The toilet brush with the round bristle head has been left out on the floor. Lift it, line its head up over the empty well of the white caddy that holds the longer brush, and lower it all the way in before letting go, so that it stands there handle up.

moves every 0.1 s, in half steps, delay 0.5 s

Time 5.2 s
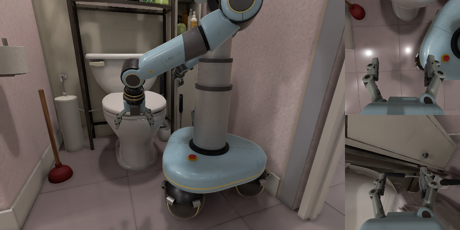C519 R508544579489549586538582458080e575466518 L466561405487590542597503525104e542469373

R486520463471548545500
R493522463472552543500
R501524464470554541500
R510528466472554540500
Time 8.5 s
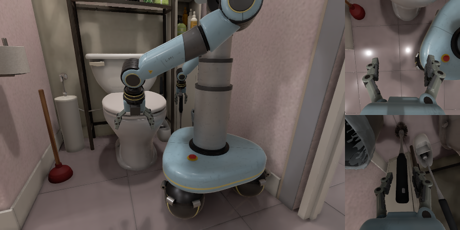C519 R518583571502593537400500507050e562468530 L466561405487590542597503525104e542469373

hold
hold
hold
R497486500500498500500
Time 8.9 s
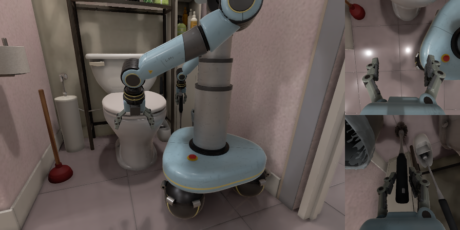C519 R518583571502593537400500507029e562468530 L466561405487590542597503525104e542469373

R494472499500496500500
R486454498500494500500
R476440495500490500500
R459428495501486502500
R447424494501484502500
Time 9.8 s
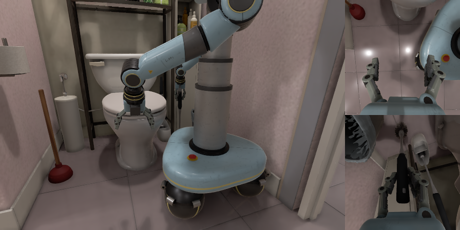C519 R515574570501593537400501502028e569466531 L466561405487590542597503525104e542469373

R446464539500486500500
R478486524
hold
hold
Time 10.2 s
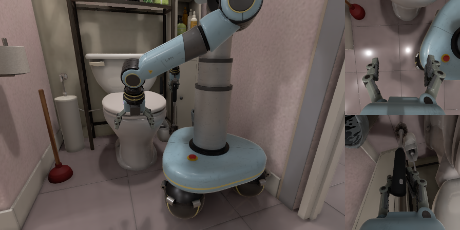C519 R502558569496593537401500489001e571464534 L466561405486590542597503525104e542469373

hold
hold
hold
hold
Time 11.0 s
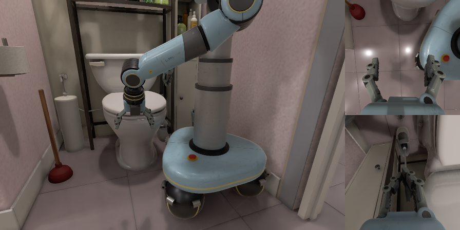C519 R491550576492593536402500479000e567463540 L466561405487590542597503525104e542469373

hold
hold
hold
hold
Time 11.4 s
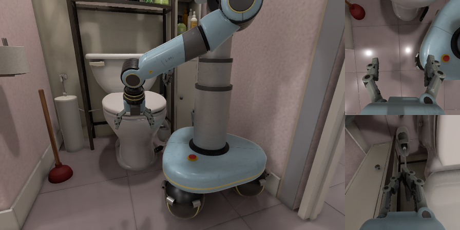C519 R491550576492593536402500479000e567463540 L466561405487590542597503525104e542469373

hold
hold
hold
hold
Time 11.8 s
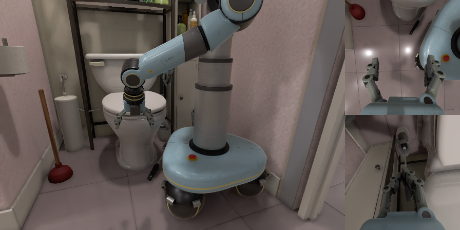C519 R492550576492593536402500479000e567463540 L466561405487590542597503525104e542469373

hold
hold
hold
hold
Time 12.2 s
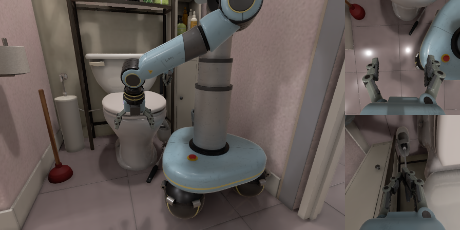C519 R492550576492593536402500479000e567463540 L466561405487590542597503525104e542469373

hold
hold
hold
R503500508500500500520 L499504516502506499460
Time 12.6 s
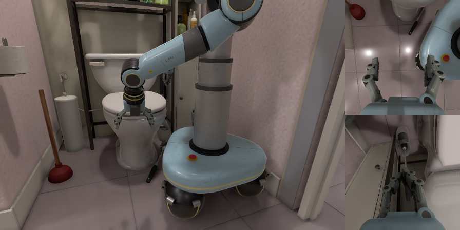C519 R491550576492593536402500479000e567463540 L466561405487590542597503525104e542469373

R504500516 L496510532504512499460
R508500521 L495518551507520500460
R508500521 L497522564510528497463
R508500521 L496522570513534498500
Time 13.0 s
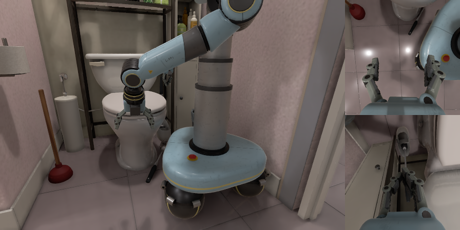C519 R492550576492593536402500479000e567463540 L466561405487590542597503525104e542469373

R508500519 L493522569513534498500
R505500511 L495522568512534499500
L494522566512532499500
L495518555509526499500
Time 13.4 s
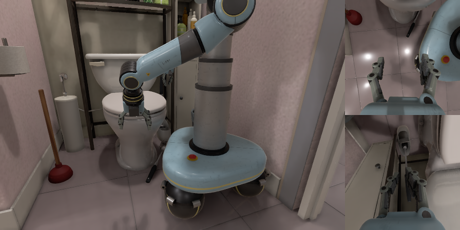C519 R493550579492593536402500479020e567462543 L465563413492588547599502514072e535471380

L496512540504516499500
L500506520502508499500
hold
hold
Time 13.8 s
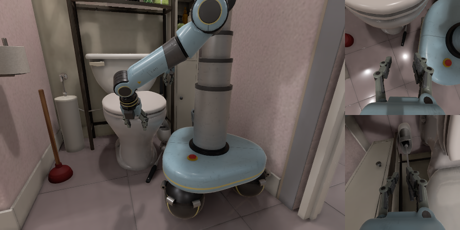C519 R494550582492593536402500479020e567461545 L464568426504584554600500492055e525472387

hold
R500502500 L499502498
R500508500e500508500 L500508500e500508500
R502514499e501516502 L502516499e503518500
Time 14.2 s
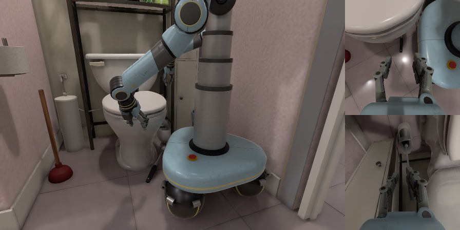C519 R494550582492593536402500479020e567461545 L463571435512581557598500479055e515471393

R503522500e501524502 L504524499e504526499
R503530500e501530502 L502530499e504534499
R500540500e498538501 L500538500e503542500
R500546500e497542500 L500546500e498544501
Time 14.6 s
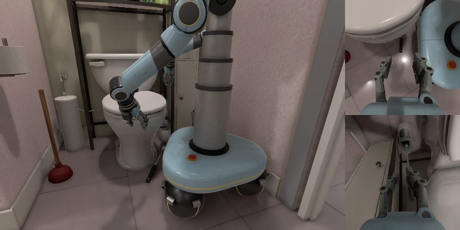C519 R494551582492593536402500479020e567461545 L463571435512581557598500479055e514471393

R502552499e494544499 L500552500e491542501
R502548499e496542498 L503550500e494542502
R500542500e498540501 L502542499e500542500
R500538500500498500500e498538504 L500538500500500500500e503542500
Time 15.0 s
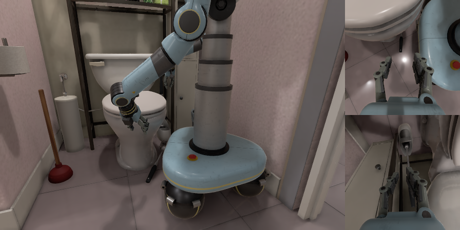C519 R494556582492593536402500479020e567466545 L464577435513581557598500479055e515476393

R500540500e497538502 L500540500e500544500
R500542500e497540502 L500542500e500544500
R500540500e500540503 L500540500e503544500
R503540500e500540503 L502542499e503544500
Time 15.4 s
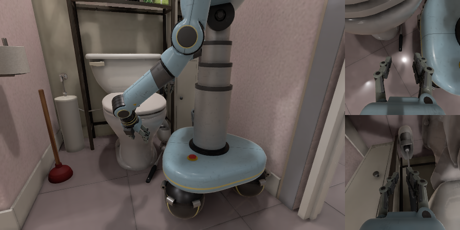C519 R495567582492593536402500479020e567475545 L464588435513581557598500478055e514485393

R502540499e500538503 L502540499e503544500
R502540499e497538502 L500540500e503544500
R500538500e498538504 L500538500e504544499
R500542500e497540502 L501542502e501544502
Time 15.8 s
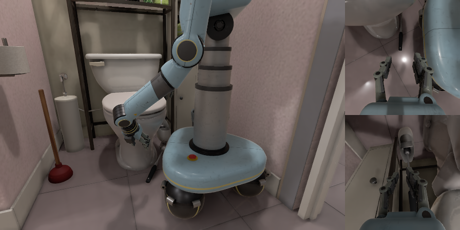C519 R495576582492593536402500478020e566483545 L464597435513581557598499478055e514494393

R502542499500500497500e497540502 L503542500499500498500e501544502
R502540499e498538504 L502540499e503544500
R500542500500500500500e498538504 L500542500e502544499
R500542500e499538506 L500542500e502544499
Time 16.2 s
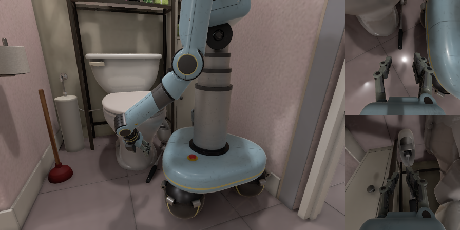C519 R495585582492593536402500478020e566491546 L464606435513581557598499478055e514503393

R500542500e498538504 L500542500e502544499
R500540500e499536506 L500540500e503544498
R501542502e498538504 L500542500e502544499
R500542500e498538504 L500542500e502544499
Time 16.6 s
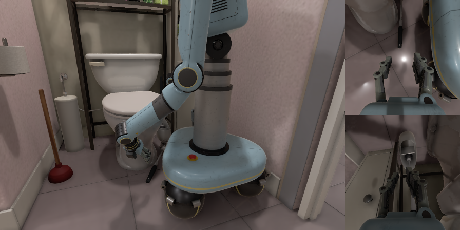C519 R495594582493593536402502478020e566499547 L465614435514582556598499478055e515513393

R500542500e498538504 L500542500e502544499
R500540500e498536504 L500542500e502544499
R500542500e498536504 L500542500e500542500
R500540500e498536504 L498540501e502542499
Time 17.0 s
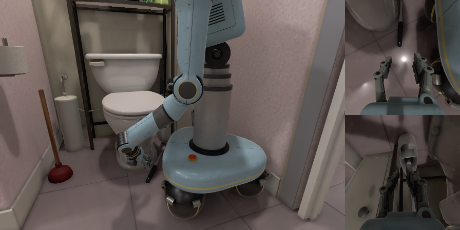C519 R495603582493593536402501478020e565507548 L465624435514582556598499478055e515522393

R500542500e498536504 L498540501e502542499
R497538500e496536505 L500540500e502542499
R497538500e496536505 L500540500e502542499
R497540500e496536505 L497540500501500502500e502542499
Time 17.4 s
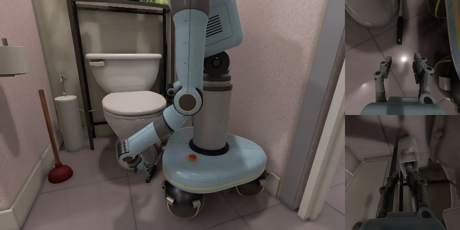C519 R495612582493593536402501478020e565515548 L465633435514582556598499478055e515531393

R498538501e497534507 L496536501e503542498
R498530501501500502500e501528512 L496528501e509540499
R498520501e503520510 L496520501e507532500
R497514500e501514504 L498514501e503518500
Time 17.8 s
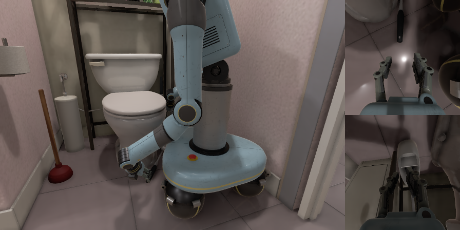C519 R495620582493593536402501479020e564523549 L464641435514582556598499479055e515540393

L496506501501500502500
hold
R500500500
hold
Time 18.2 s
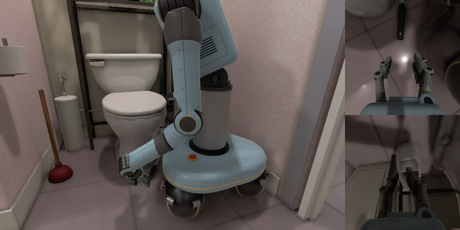C519 R494628582493593537402501479020e564530551 L464649435513582556598499479055e516549393

hold
hold
hold
hold
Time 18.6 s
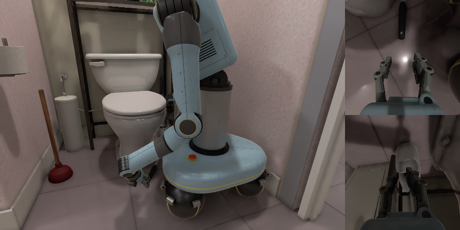C519 R494629582492593537402500479020e564532552 L463650435512581557598500478055e516552392

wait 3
L503506510500500500491
L503516525
L506528543499500498500
L510536555498500497500
L511542571498500497500
L513544579498500494500
L516534580
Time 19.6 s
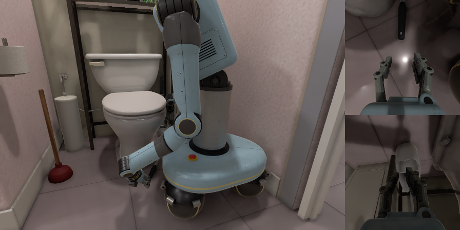C519 R494629582492593537402501479020e564532552 L463651436513581557598500478052e516552393

L514520571498500497500
L513510552
L507504534
L504502516
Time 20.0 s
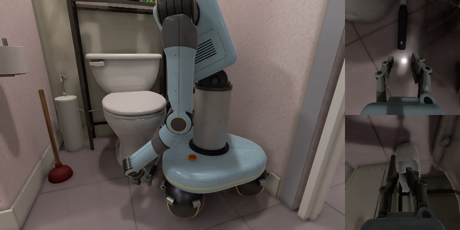C519 R494629582493593537402501479020e563532552 L465659449514581556598498478046e509552401

L503500508
hold
hold
hold
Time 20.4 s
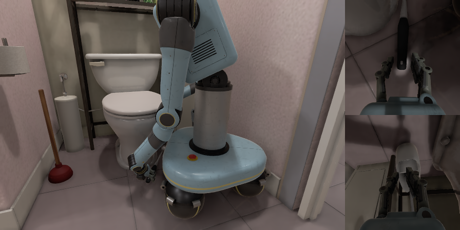C519 R494629582492593537402501479020e563532552 L468663463516582555598495478046e499550411

L500502500
L500508500
L497510500502500499500
L497510500
L500500500
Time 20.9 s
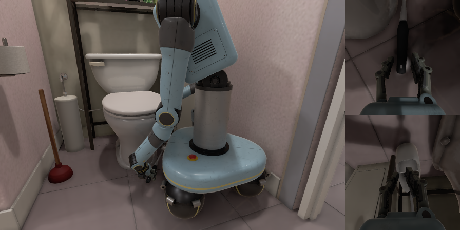C519 R494629582492593537402501479020e563532552 L468663465516582555598495478046e498550412

hold
hold
hold
hold
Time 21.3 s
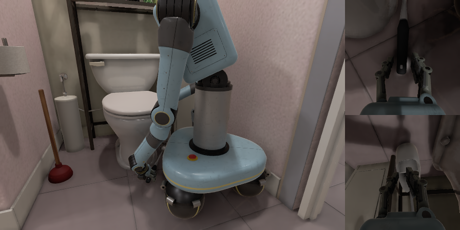C519 R494629582492593537402501479020e563532552 L468665465517581556597494478047e494550412

hold
L500498500
hold
L500496500500500500460
L500498500500500500460
L500498500500500500460
L500500500500500500461
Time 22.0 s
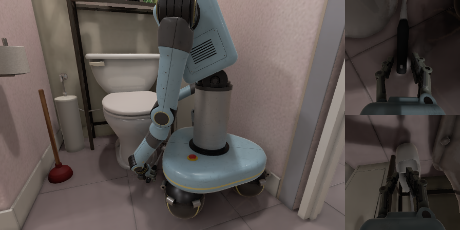C519 R494629582492593537402501479020e563532551 L468665465517581556597494478046e494550412

hold
hold
hold
hold
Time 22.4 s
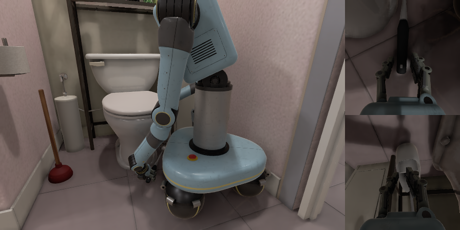C519 R494629582492593537402501479020e563532552 L468664465517581556597494478039e495550412

L498496487
L496494474500502500500
L496494456500504500500
L493494443500504500500
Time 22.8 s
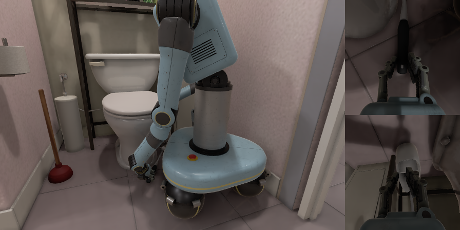C519 R494629582492593537402501479020e563532552 L468664465517581556597494478027e495550412

L491496430500504500500
L491496425500506500500
L489498424
L491498423
L491500423
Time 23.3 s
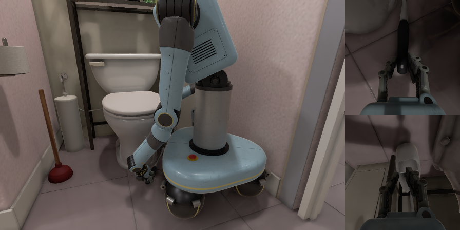C519 R494629582492593537402501479020e563532552 L468663459518581555597494477027e498551409

L490500421
L488500422
L488498422
L488498422
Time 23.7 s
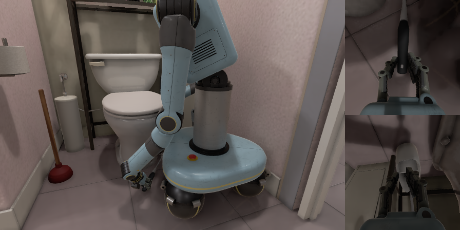C519 R494629582492593537402501479020e563532552 L466663444520581555596494473027e500552401

L488500422
L489500424
L489500424
L487502428
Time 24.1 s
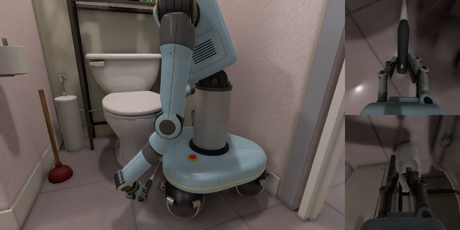C519 R494629582492593537402501479020e563532552 L464663427520581555596494473027e500552391

L489502434
L492504451
L495504466500500500523
L497502482
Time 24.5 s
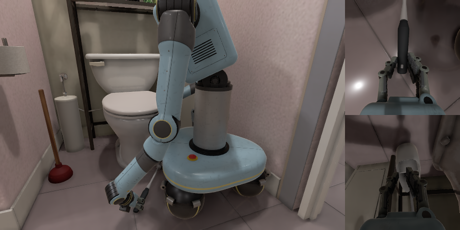C519 R494629582492593537402501479020e563532552 L461663411520581555596494473027e496551382

hold
hold
hold
hold
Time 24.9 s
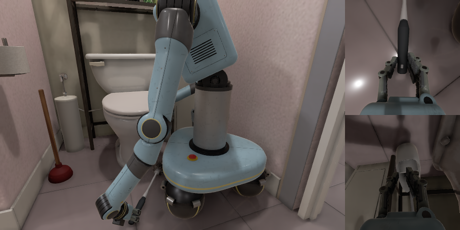C519 R494629582492593537402501479020e563532552 L459664397520581555596494473027e487549376

hold
hold
L501498502
L501490509498500501500
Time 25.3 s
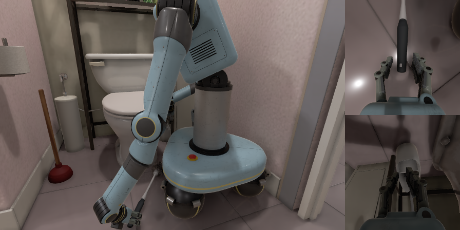C519 R494629582492593537402501479020e563532552 L459664395520581555596494473050e485548376

L505480521
L513474542497500502500
L520472565494500505500
L526476585492500506500
L529482595490500507500
L531490601491500509500
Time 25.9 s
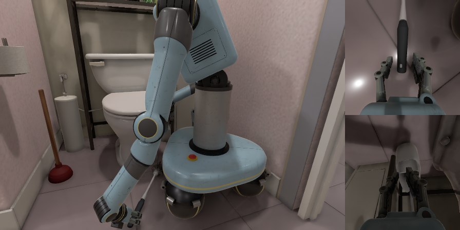C519 R494629582493593537402501479020e563532551 L459663396520582554596494473050e488549375

L528494601491500509500
L525498593492500506500
L521500581494500505500
L516502560495500504500
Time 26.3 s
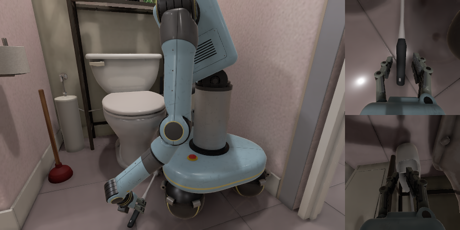C519 R494629582492593537402501479020e563532551 L463658408518585550596496473050e507551379

L500500500500500500500
hold
hold
hold
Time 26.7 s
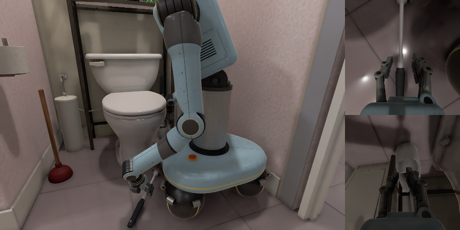C519 R494629582492593537402501479020e563532551 L468656429513589544596499474050e519551393

hold
L500500500
L499508506
L501516514503498500500
